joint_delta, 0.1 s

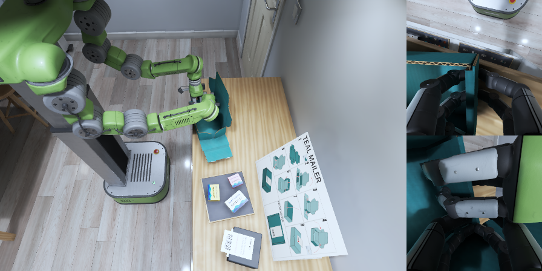R joints -12 -2 55 43 78 -98 -48, 545 87 921, 6 77 -64, 0 64 77, 0, tips 19 5 141, 18 12 149, -18 5 147, -18 -6 146. L joints -9 -18 62 62 56 -125 -21, 483 81 873, 5 -22 -97, -22 95 -22, 4, tips 18 11 144, 18 -9 143, -18 -9 144, -18 11 144. Torso joints 739. Base. Camera 495 -696 1867, 1 51 -86, 100 -3 -1

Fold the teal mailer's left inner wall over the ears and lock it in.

R502502491496493503491500t499495504i500483493m500489496r500507497 L494500496496495505507496t500491496i499510496m499509497r499485493 B500500500
